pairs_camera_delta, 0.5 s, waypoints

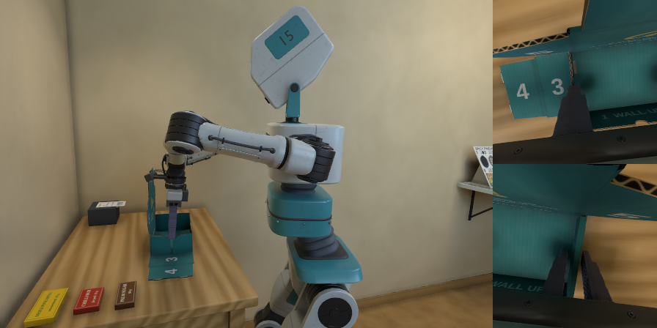R -302 238 1187, -10 98 15, -23 -16 96, 22. L -254 241 980, -10 98 14, -23 -16 96, 0. Base. Camera 468, 2 -99 -16

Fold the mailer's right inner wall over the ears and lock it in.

R: position x=+1 y=-55 z=-9 rotation rx=+0.0 ry=+0.0 rz=-0.1 | L: position x=+1 y=+10 z=+0 rotation rx=-0.2 ry=+0.1 rz=-0.5 | base forward=+0 left=+0 turn_left=+0.0
